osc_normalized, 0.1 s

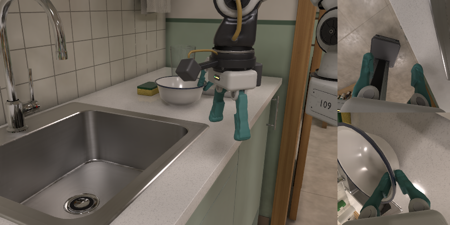R 232 -572 232, 50 -15 -85, -86 5 -51, 2. L 432 -38 310, 0 0 -100, 0 -100 0, 72. Camera 675 385 490, -30 -90 -32, -95 32 0

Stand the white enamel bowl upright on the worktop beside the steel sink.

[0.000, 0.000, 0.000, 0.000, 0.000, 0.000, 0.99, 0.000, 0.000, 0.000, 0.000, 0.000, 0.000, -1.00]
